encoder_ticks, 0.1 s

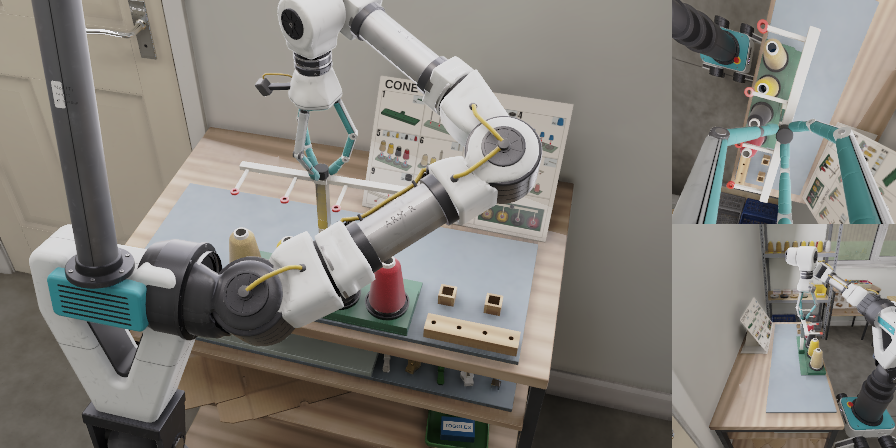R joints 132 54 -90 110 -65 107 -105, 442 -190 271, 0 0 -100, 96 -27 0, 20, tips 0 -15 199, 15 6 199, -15 10 199. Torso joints 197. Base. Camera -555 -522 1103, 70 22 -68, 26 -96 -4
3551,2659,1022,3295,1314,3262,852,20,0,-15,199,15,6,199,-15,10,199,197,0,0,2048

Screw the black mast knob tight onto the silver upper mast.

3592,2660,972,3297,1326,3242,1245,5,0,-3,195,-4,-1,191,2,-2,192,197,0,0,2048
